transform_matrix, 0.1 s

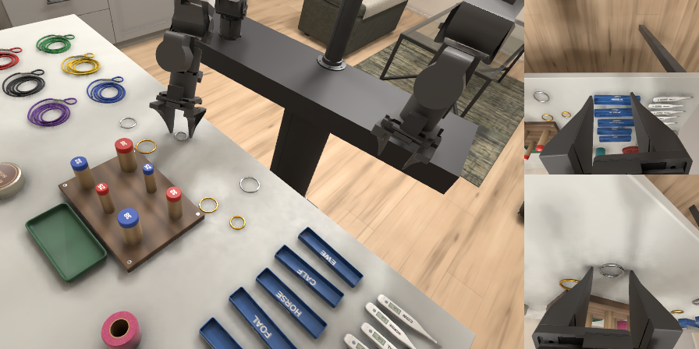R 422 -154 14, 46 19 -87, -38 92 0, 46. L 319 290 163, 24 -2 -97, 5 100 -1, 48. Camera 853 284 574, -60 -28 -75, -56 81 14
right matrix: -0.804 -0.381 0.457 0.422 -0.332 0.924 0.187 -0.154 -0.494 -0.001 -0.870 0.014; gripper: 0.046
left matrix: -0.970 0.046 0.239 0.319 0.044 0.999 -0.017 0.290 -0.239 -0.006 -0.971 0.163; gripper: 0.048

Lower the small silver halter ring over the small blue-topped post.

right gripper: 0.044
left matrix: -0.970 0.046 0.239 0.319 0.043 0.999 -0.016 0.290 -0.239 -0.006 -0.971 0.163
